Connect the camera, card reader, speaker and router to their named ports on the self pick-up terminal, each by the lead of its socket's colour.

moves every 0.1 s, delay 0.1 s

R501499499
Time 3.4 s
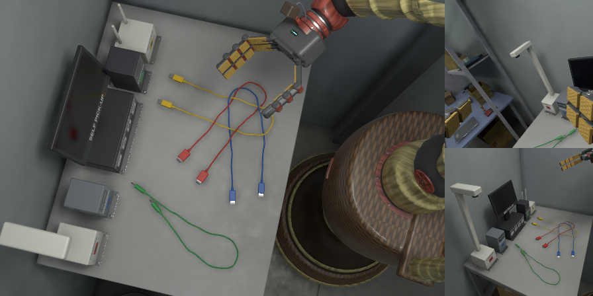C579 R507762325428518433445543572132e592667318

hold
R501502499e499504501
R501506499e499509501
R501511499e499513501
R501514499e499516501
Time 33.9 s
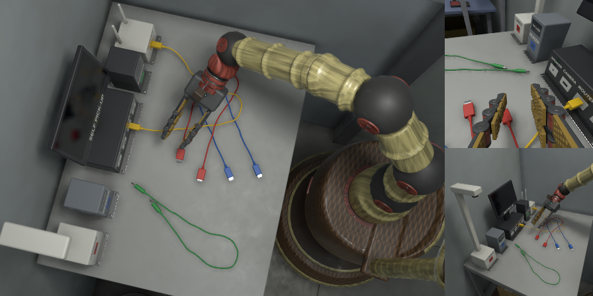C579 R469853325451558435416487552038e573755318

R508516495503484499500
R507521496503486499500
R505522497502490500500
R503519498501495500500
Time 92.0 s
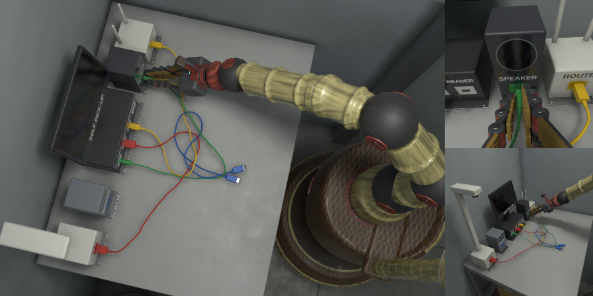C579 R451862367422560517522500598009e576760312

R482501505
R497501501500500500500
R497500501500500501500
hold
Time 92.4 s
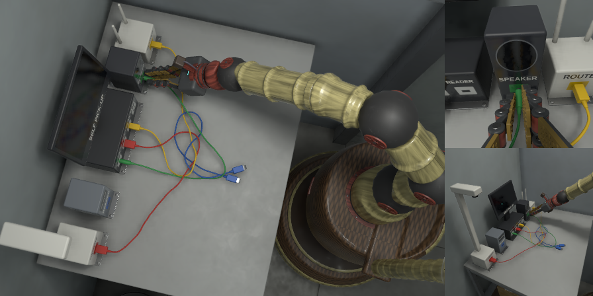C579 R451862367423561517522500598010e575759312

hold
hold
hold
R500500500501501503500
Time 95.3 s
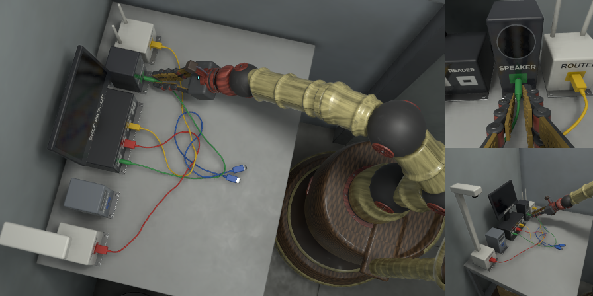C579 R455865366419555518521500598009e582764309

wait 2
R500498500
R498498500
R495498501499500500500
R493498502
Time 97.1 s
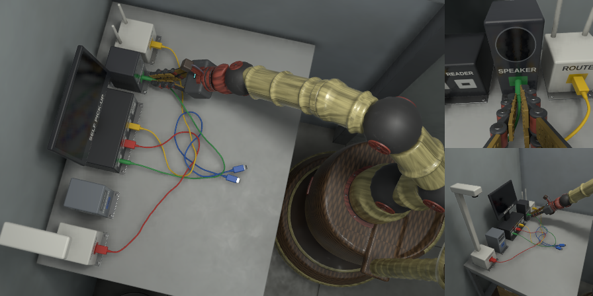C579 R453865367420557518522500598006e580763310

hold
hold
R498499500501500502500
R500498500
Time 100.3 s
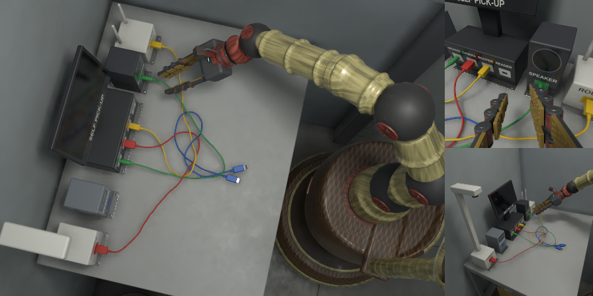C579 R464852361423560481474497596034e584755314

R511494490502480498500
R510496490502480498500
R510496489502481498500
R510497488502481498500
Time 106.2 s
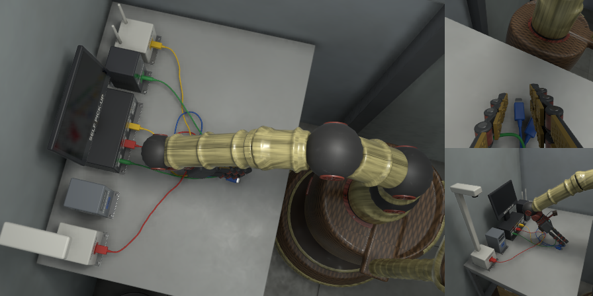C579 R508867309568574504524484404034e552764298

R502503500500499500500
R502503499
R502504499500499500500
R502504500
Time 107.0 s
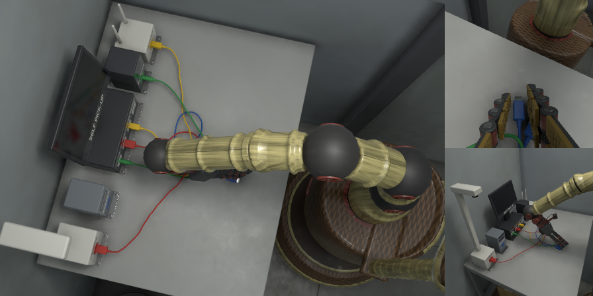C579 R509871309568573505525483405025e551765297

R501502501
R501502501
R501499500
hold
hold
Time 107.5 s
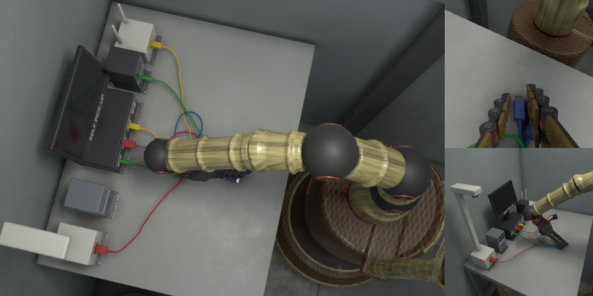C579 R509872309568573505525483405025e550766297

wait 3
R501499500500500501475
hold
hold
R501499500500500500500
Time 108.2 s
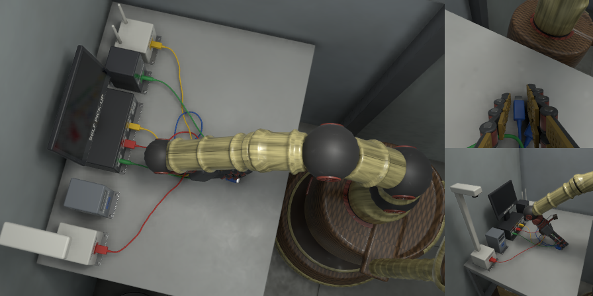C579 R509872309568573505525483405023e551765297

hold
hold
hold
hold
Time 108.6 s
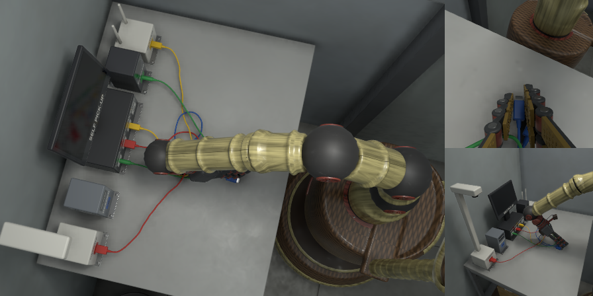C579 R509872308568573505525483405016e551766297

hold
hold
R501498505501496500500
R502497508501491500500
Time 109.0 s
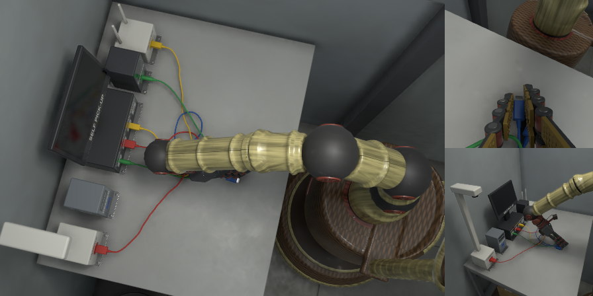C579 R509872309568573505526483405016e551765297

R504496510500486500500
R505495511500483501500
R505497512500483500500
R505498513500483500500
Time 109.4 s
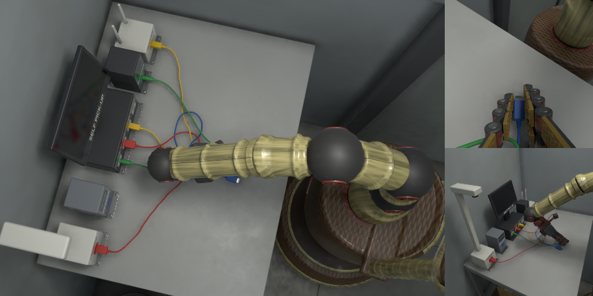C579 R510871313565573520545483412016e553764295

R504501512500484500500
R503500509500487500511
R503500505500493500500
hold
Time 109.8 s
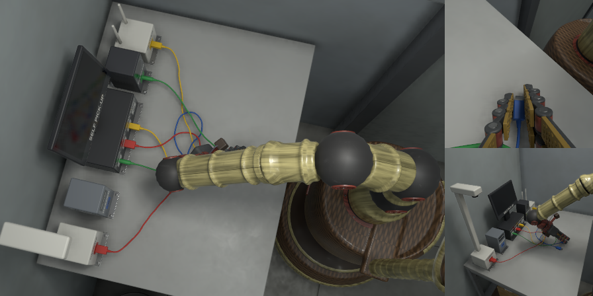C579 R511871317560573533562483424016e557762293

hold
hold
hold
hold
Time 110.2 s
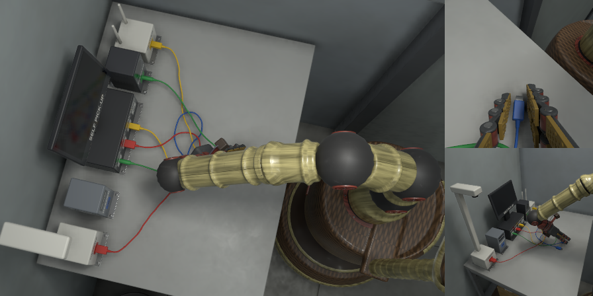C579 R511872317560573533563483424027e557762293

hold
R500498500501500500500
R497497497503499498500
R493496494504499496500
R491496492505499495500
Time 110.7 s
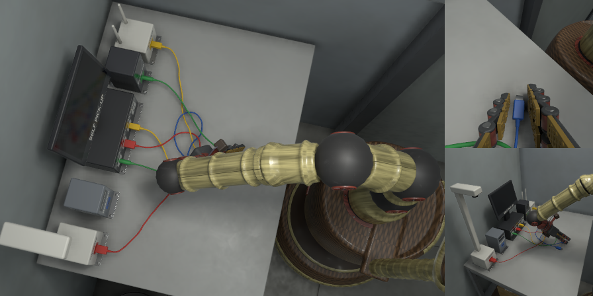C579 R511871317560572535563484424027e556763292

R492496493505499495500
R496497496503499497500
R500498499
hold
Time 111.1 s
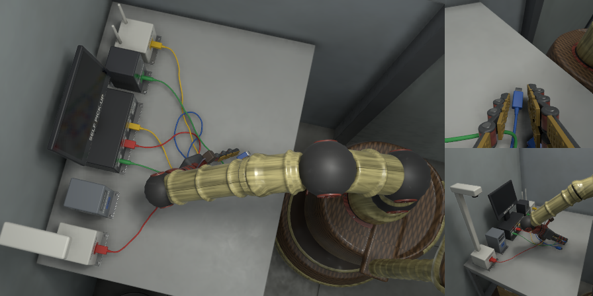C579 R507870314564565540563485424027e549766289

R501499501500500500500
R501499500
R501499500
R501499501500503500500
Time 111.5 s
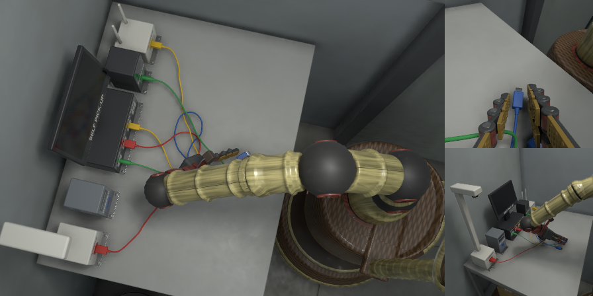C579 R507870314565565540563485424027e549766289

R501500503499505500500
R500500504499506500500
R501500503500506500500
R501501501500504500500
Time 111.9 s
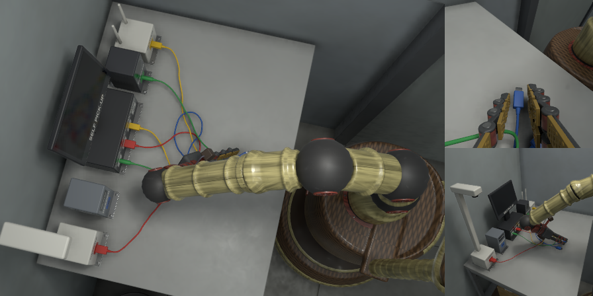C579 R507871314567565535557484420027e547768291

R501502500
R501502501
R502502501500500500500
R501499501
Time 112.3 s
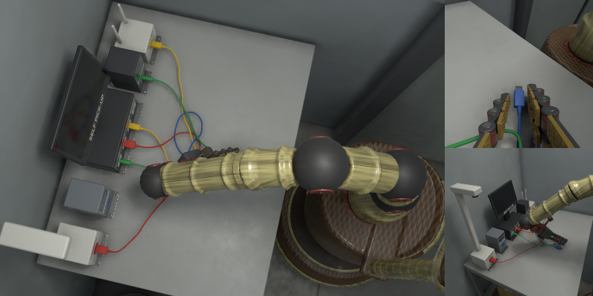C579 R507872314568565533555484418027e547768292

hold
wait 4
R502499501500500500473
hold
hold
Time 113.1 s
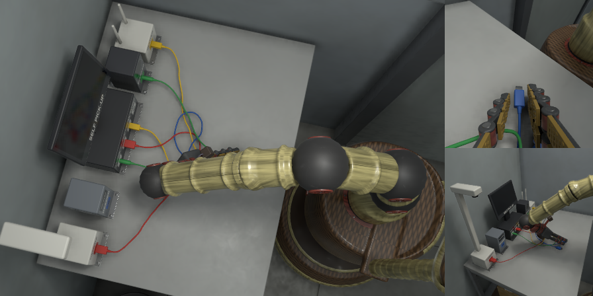C579 R507872314568565533555483418027e546768292

hold
hold
hold
hold
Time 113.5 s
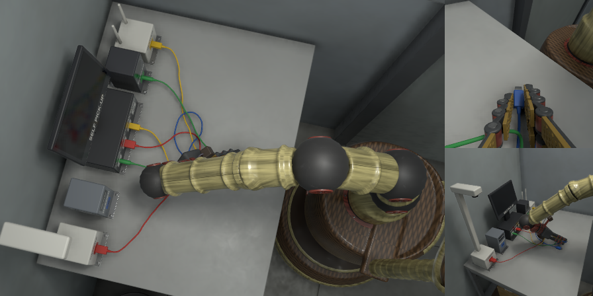C579 R507872314569565533555483418016e546768292

hold
hold
hold
R500491501501498501500
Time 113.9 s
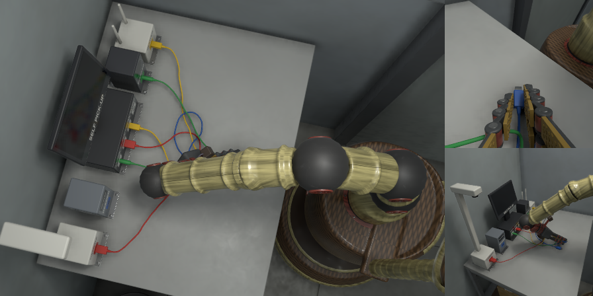C579 R507872314569565533555483418016e546768292

R499482500500496500500
R498475500500492500500
R496473501500488500500
R493475503500485500500
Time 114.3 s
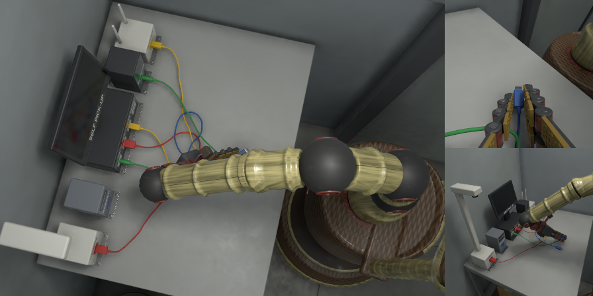C579 R505863315564565540564484425015e551764290

R490478506500483500500
R488483507501481500500
R488487507501481500500
R488491507500481500500
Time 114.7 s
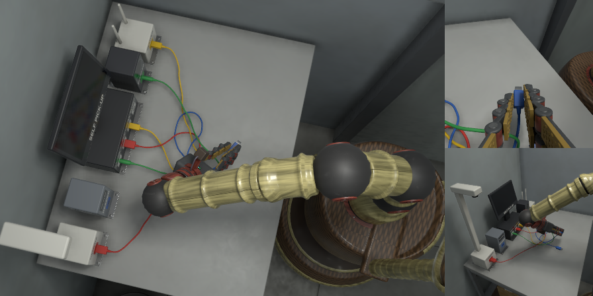C579 R500856317552564557581484444015e556761287

R487493508500482500500
R487495508500482500500
R487496508500481500500
R487498508500481500500
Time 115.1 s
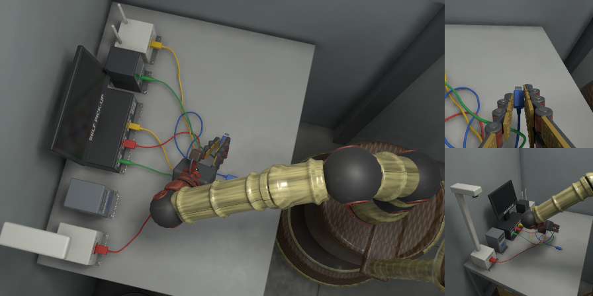C579 R495854319537564567592483465015e559759285

R487498508500481500500
R486498508500481500500
R486498508500481501500
R487498508500482501500
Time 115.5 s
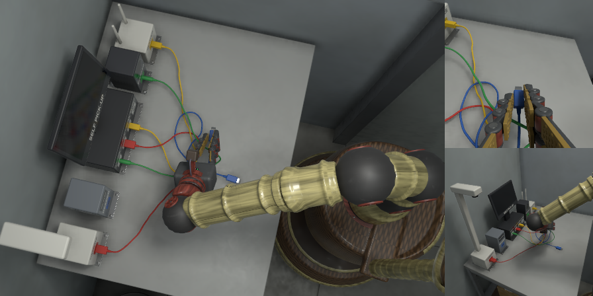C579 R488854323518564575598483492015e565757285

R487497509500482500500
R487497509500481500500
R487498509500481501500
R487498509499482501500
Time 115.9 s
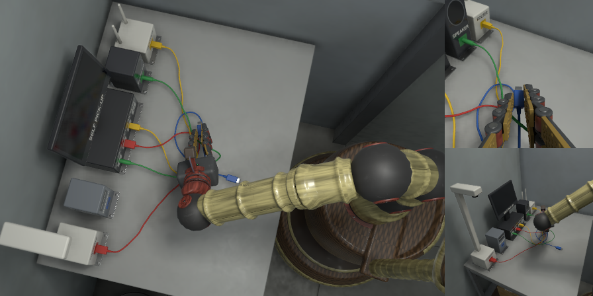C579 R482853326497563577597483519015e571755286

R487498509499482500500
R487497509500481500500
R487498509500481500500
R487498510500481500500
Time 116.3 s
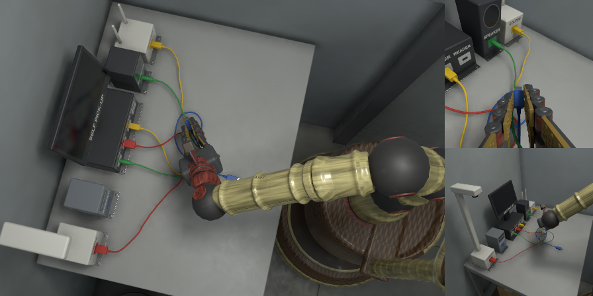C579 R476853330476563574588482544015e579753288

R487497510500481501500
R487497510500482501500
R487498509500482500500
R486499510500481500500
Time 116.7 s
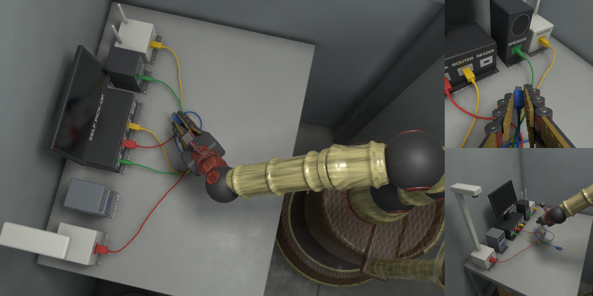C579 R469853334457563565573482566015e585751291

R486499510499481500500
R486499510499481501500
R485500511500482501500
R484503511500482500500
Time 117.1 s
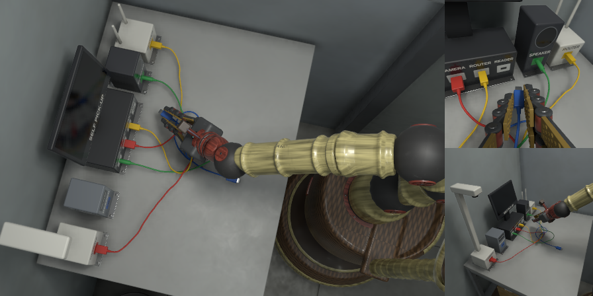C579 R463853337441563550552482584015e589751294

R482505511500482500500
R482508511500484501500
R483511510500486501500
R486512508500490500500
